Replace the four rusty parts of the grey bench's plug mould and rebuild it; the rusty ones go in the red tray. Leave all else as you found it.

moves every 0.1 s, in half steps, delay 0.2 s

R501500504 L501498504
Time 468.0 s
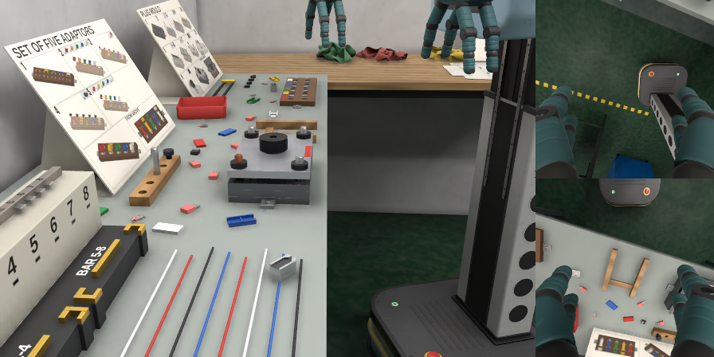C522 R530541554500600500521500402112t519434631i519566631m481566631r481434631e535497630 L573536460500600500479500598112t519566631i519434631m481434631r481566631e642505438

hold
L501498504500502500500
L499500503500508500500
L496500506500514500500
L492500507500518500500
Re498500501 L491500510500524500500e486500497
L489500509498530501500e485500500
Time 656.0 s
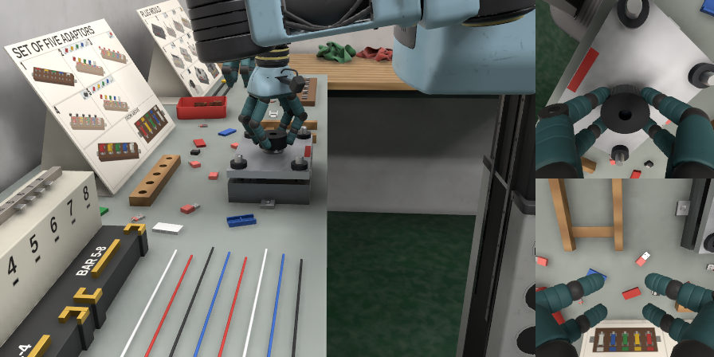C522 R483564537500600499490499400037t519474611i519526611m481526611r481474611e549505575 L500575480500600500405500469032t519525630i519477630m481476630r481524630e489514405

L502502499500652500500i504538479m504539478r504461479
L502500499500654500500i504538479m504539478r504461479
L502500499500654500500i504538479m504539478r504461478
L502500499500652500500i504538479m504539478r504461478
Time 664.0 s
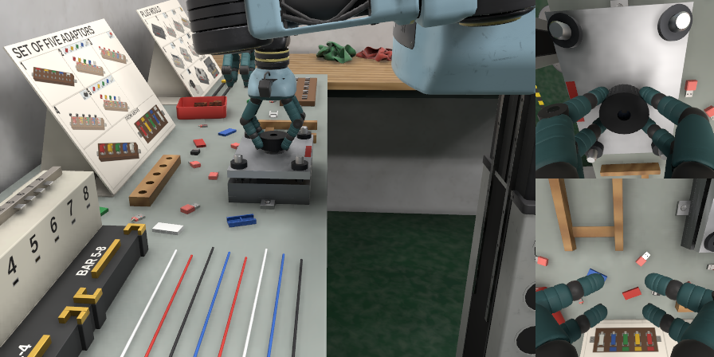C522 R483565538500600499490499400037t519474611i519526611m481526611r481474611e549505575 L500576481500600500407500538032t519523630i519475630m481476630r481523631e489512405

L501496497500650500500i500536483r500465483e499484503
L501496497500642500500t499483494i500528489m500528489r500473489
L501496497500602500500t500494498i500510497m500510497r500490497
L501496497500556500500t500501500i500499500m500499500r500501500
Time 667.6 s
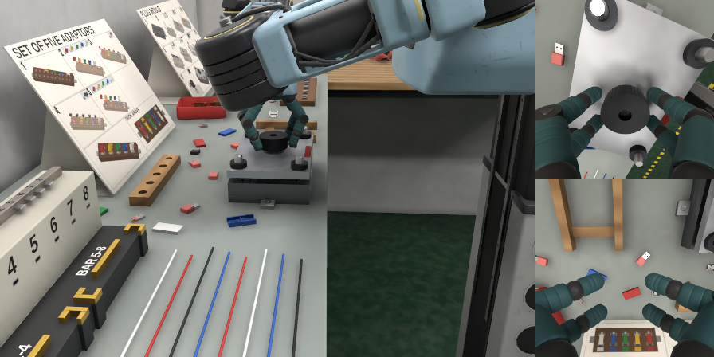C522 R483564537500600499490499400037t519474611i519526611m481526611r481474611e549505575 L500576480500600500590500544048t518532631i519468631m481468631r481532631e493528405

L504500499500396500500
L504500499500444500500
hold
hold
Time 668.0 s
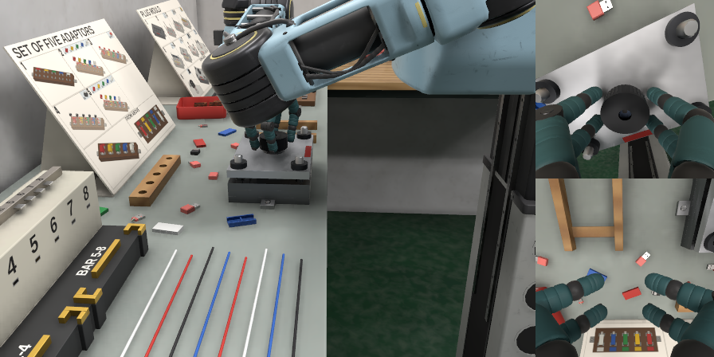C522 R483564537500600499490499400037t519474611i519526611m481526611r481474611e549505575 L500576480500600499544500590048t518532631i519468631m481468631r481532631e495532405

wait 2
Lt500498500i500503500m500504500r500496500
Lt500492498i500513498m500513498r500487498
Lt500496500i500505500m500505500r500495500
Lt500501500i500499500m500499500r500501500
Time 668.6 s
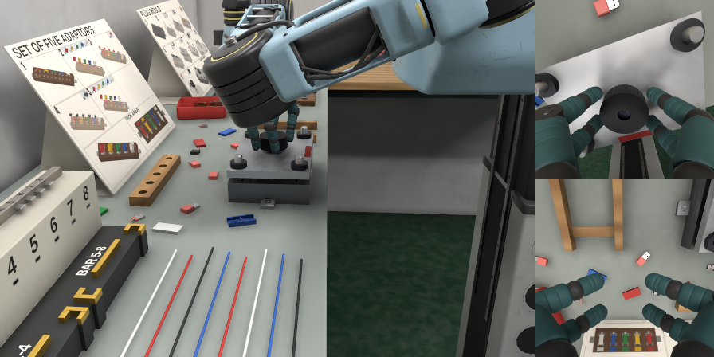C522 R483564537500600499490499400037t519474611i519526611m481526611r481474611e549505575 L500576481500600499542500591043t518529631i519471630m481471631r481529631e495532405

L501498497t500497500i500506499m500506499r500494499
Lt500485496i500524493m500524493r500476493
Lt500473490i500539482m500539482r500461482
Lt500473488i500541478m500542478r500458477
L501498497500526500500t500477490i500537481m500537481r500461480
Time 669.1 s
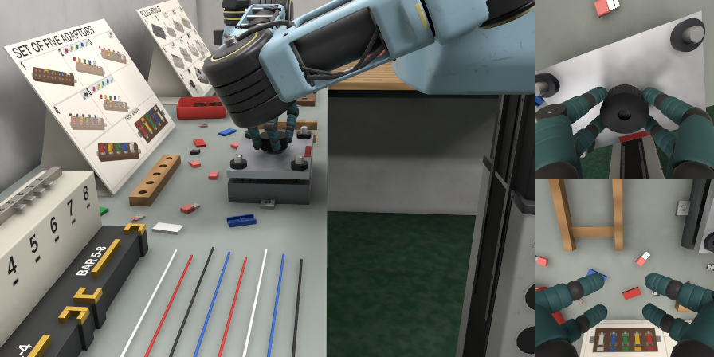C522 R483564537500600499490499400037t519474611i519526611m481526611r481474611e549505575 L500576480500600499542500591034t519525630i519475630m481475630r481525630e495532405

L501498497500574500500t500477490i500538480m500538480r500460479
L501498497500616500500t499478491i500537481m500537481r500462480
L501498497502642499500t499483495i500531487m500530487r500468486e486468497
L501498497502650499500t499480493i500534484m500534484r500464483
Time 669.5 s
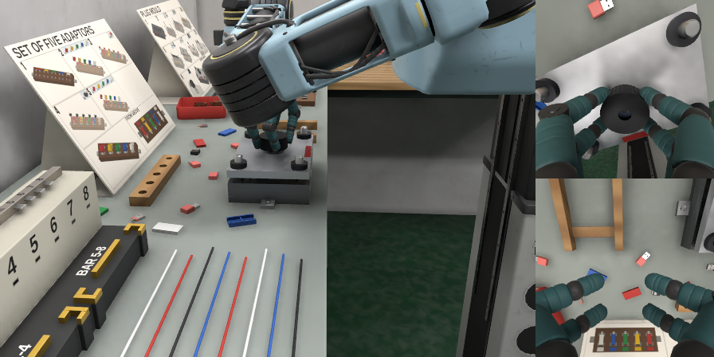C522 R483564537500600499490499400037t519474611i519526611m481526611r481474611e549505575 L500576480500600499562501579031t520523629i519476630m481476630r481524630e494530405

L501498497502652499500t499477491i500538480m500538480r500461479
L501498497500652500500t499475490i500540479m500539479r500459478
L501498497500652500500e490470502
L501498497499654498500
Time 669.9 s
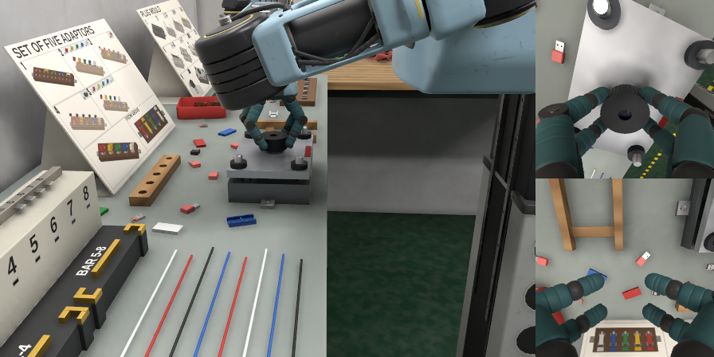C522 R483564537500600499490499400037t519474611i519526611m481526611r481474611e549505575 L500576480500600500600500504031t520523629i519476630m481476630r481525630e492525405

L501498497499654498500
L501498497499654498500
L501498497499652498500e493472505
L501498497499652498500
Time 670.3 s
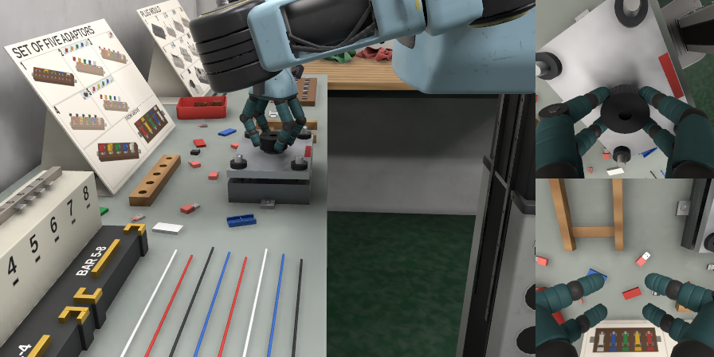C522 R483564538500600499490499400037t519474611i519526611m481526611r481474611e549505575 L500576480500600500566500425031t520523629i519476630m481477630r481525630e490521405

L501498497499652498500
L501498497500652500500
L501498497500652500500
L501498497498654501500t498476490i501539479m501538479r501460478
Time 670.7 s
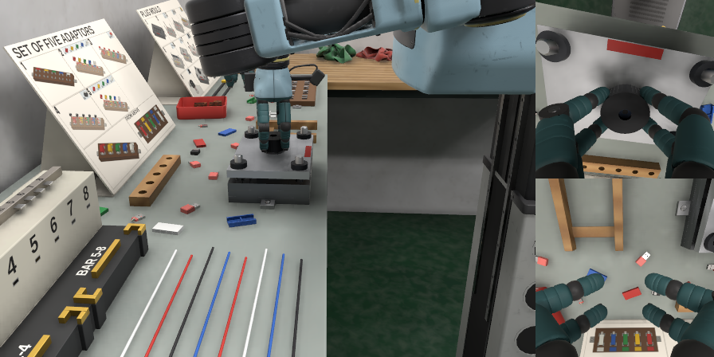C522 R483564537500600499490499400037t519474611i519526611m481526611r481474611e549505575 L500576480500600500484500401031t520523629i519476630m481477630r481524630e489517405

L501498497498654501500e497478510
L501498497498654501500
L501498497498652501500
L501498497498652501500i501539478m501539478r501459477
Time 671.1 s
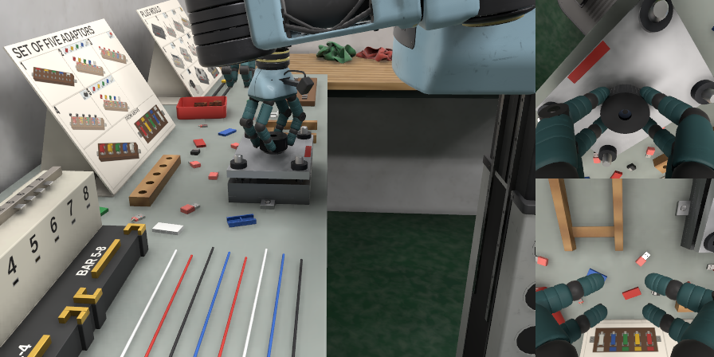C522 R483564537500600499490499400037t519474611i519526611m481526611r481474611e549505575 L501576480500600500413500451031t519523629i519476630m481477630r481524630e489514405

L501498497498652501500
L501498497500652500500e499486503
L501498497500654500500
L501498497500654500500i501539478m501539478r501459477
